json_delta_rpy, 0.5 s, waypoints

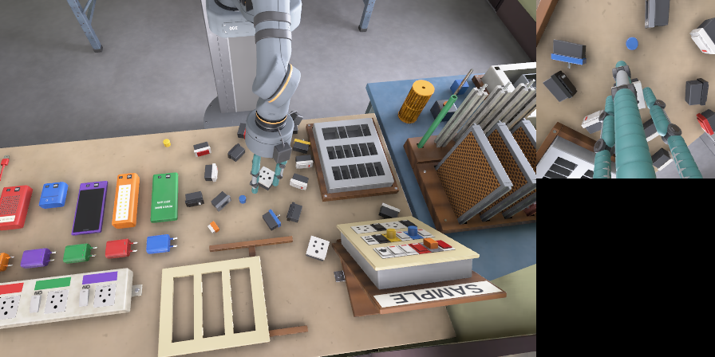R 673 5 45, 13 -11 -99, -18 -98 8, 52. Base. Camera 1081 -36 773, -49 7 -87, 13 99 1

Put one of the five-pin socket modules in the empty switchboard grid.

{"arm": {"position": {"x": -86.8, "y": 175.2, "z": 48.7}, "rotation": {"roll": 0.1, "pitch": 0.4, "yaw": -34.2}, "grip": 0.34}, "base": {"forward": 0.0, "left": -0.2, "turn_left": 0.0}}
